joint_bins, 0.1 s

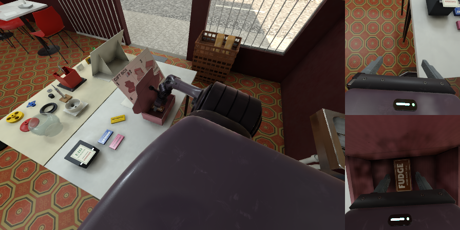R joints 4 46 -2 63 -53 -26 41, 473 -509 48, 34 5 -94, 13 -99 0, 70. L joints -18 60 -55 125 30 -48 48, 316 196 110, 57 -4 -82, -1 -100 3, 110. Torso joints 835. Base. Head -60 56. Camera 89 -63 794, 28 -48 -83, -87 -50 0

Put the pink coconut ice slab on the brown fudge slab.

124 132 135 140 119 125 139 162 128 128 128 128 128 128 128 255 128 128 128 128 128 128
